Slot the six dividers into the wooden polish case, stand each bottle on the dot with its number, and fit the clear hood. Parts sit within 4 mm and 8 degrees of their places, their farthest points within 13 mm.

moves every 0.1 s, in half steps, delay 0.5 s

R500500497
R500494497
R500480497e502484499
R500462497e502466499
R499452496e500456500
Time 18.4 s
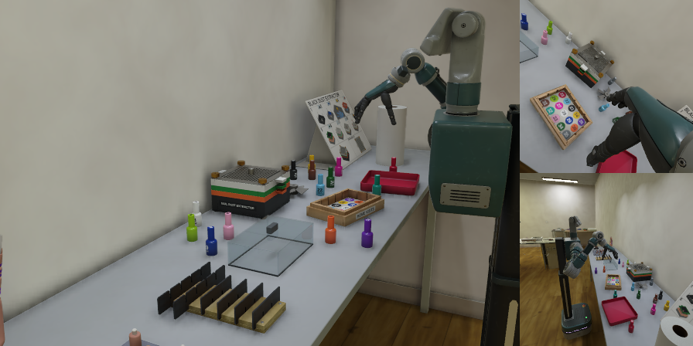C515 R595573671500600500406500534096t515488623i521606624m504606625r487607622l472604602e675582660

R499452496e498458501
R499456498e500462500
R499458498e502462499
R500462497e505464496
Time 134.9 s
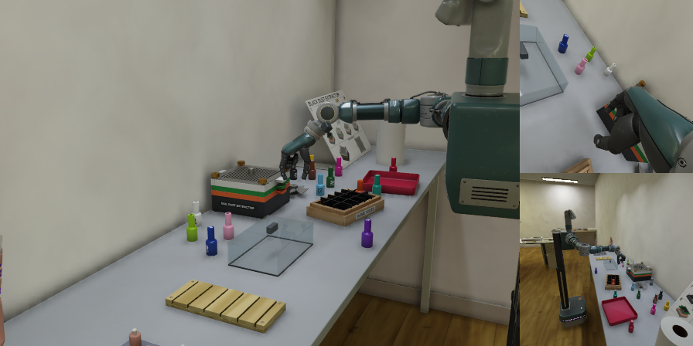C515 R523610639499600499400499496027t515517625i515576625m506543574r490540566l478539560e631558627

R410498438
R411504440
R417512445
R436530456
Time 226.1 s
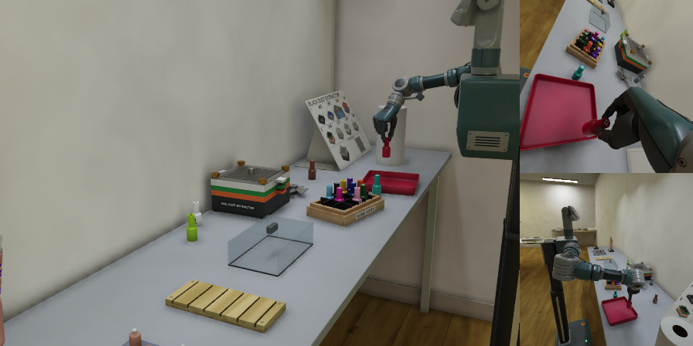C515 R621605751500600500424501435006t515531624i516560625m507544564r490541557l478542552e708539732

R435494406498472501500
R435494406500472500500
R435494406500472500500
R434492407498472501500e406544509
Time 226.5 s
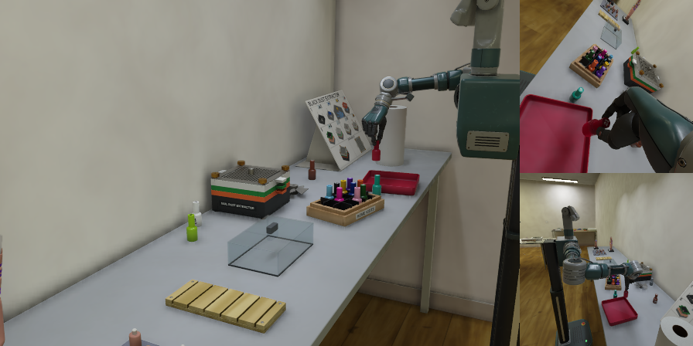C515 R607604732500600500437500422007t515531624i516560625m507545563r490542556l478542551e699546736

R434492407498472501500
R435494406501472502500
R435496406501472502500
R435494406500474500500
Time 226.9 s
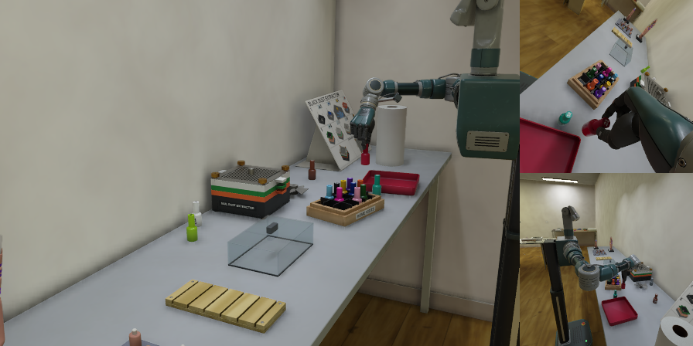C515 R595603715500600500452500412007t515531624i516560625m507545562r490543556l478542550e687555739

R435492406498476501500e390520471
R435492406498476501500e392514464
R435494406500478500500e394510458
R437498407501480502500e395508449
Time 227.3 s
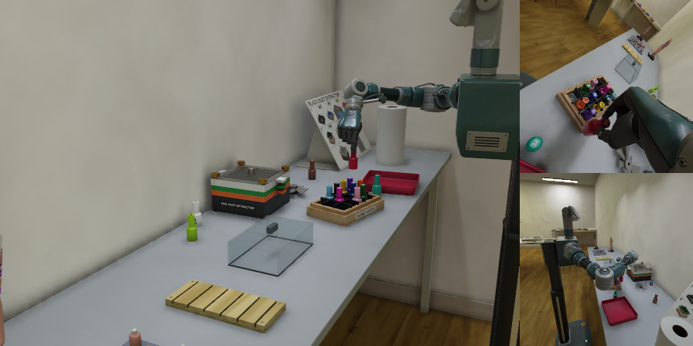C515 R580602695499600501471500404007t515531624i516560625m507545562r490543556l478542550e665564740

R439504411500482503500e409508447
R445516419500486503500
R458540439500490500500
R473558458500494500500
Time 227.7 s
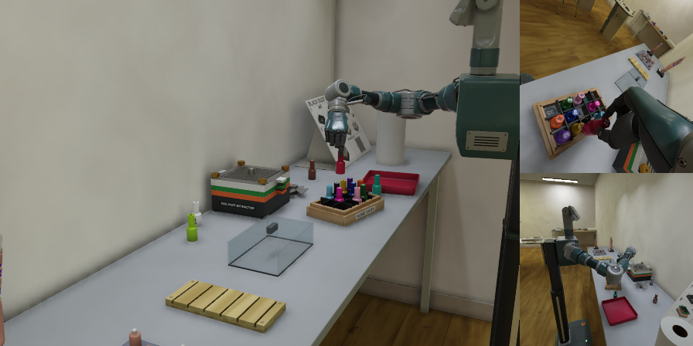C515 R564600673500600500491500400007t515531624i516560625m507545562r490543556l478542550e635570731

R487556477
R494542489
R499522496
R502506496
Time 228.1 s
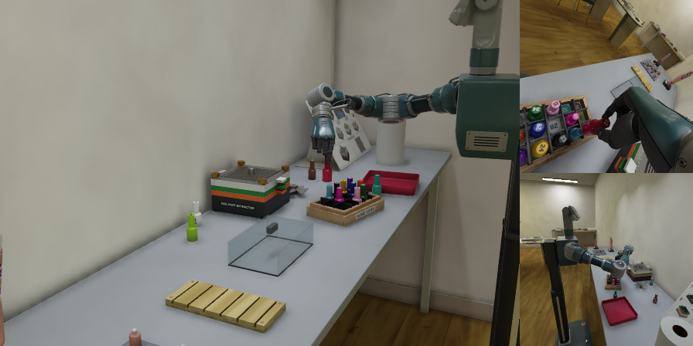C515 R553603658499600500502500400007t515531624i516560625m507545562r490543556l478542550e621571723

hold
hold
R502506499
R500514500497498500500
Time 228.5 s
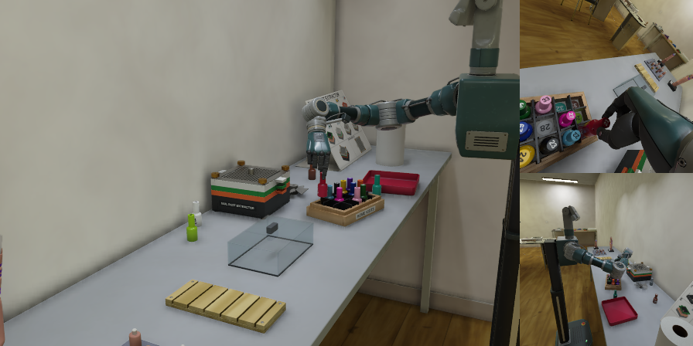C515 R550614654499600500503500400007t515531624i516560625m507545562r490543556l478542550e617577717

R501522502496498498500
R502528499
R502530499
R500532497
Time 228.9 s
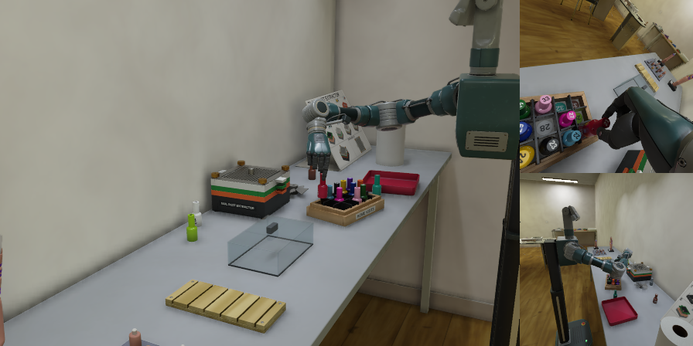C515 R550614654499600500503500400007t515531624i516560625m507545562r490543556l478542550e617577717

R502530496
R502524496
R502518499e500502500
R502514499
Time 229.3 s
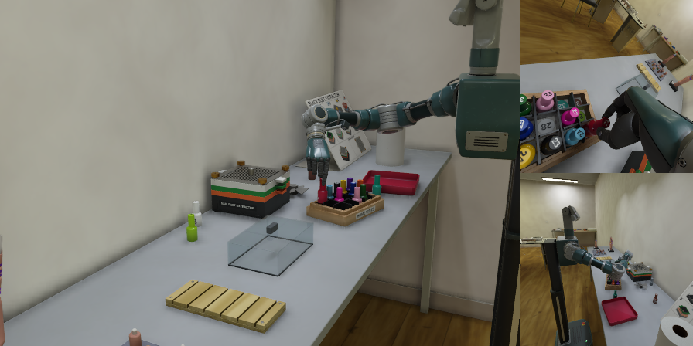C515 R550619654500600498504498400007t515531624i516560625m507545562r490543556l478542550e618579717

hold
hold
hold
hold
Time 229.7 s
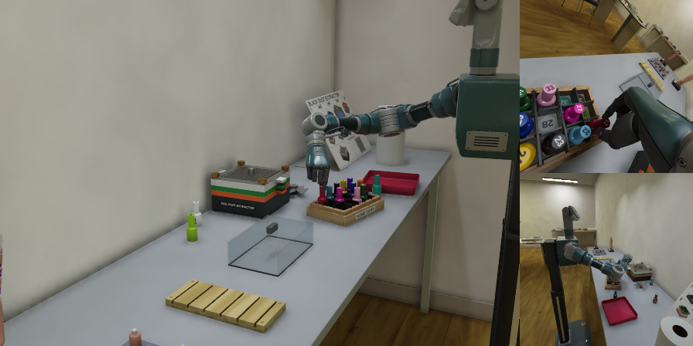C515 R550625654500600498504498400007t515531624i516560625m507545562r490543556l478542550e618582716

hold
Rt500507498i501493498
Rt501500500i500499500
R502498496t500499500i500501500
Rt500498500i500502500
Rt500498500i500502500
R500498497t500498500i500503500
R502494499t500492500i499509500m500499504r500498504l501498502
R502484499t500490500i499513500l501498505
R504464499m500498508r500498507l500499504
